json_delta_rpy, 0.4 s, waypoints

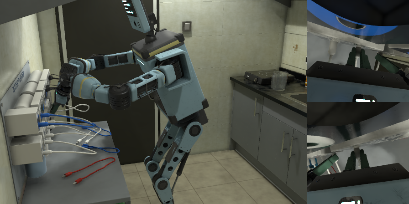R 649 31 983, 44 31 -84, 0 -94 -34, 14. L 652 128 986, 46 -31 -83, 0 -94 35, 14. Base. Camera 523 1756 1532, -23 -92 -31, -97 25 -1

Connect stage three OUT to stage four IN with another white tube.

{"right": {"position": {"x": -1.1, "y": 0.0, "z": 0.8}, "rotation": {"roll": -0.2, "pitch": 0.2, "yaw": -0.2}, "grip": 0.25}, "left": {"position": {"x": -2.6, "y": 0.3, "z": 1.1}, "rotation": {"roll": 0.1, "pitch": 0.1, "yaw": -0.1}, "grip": 0.24}, "base": {"forward": 0.4, "left": 0.0, "turn_left": 0.0}}
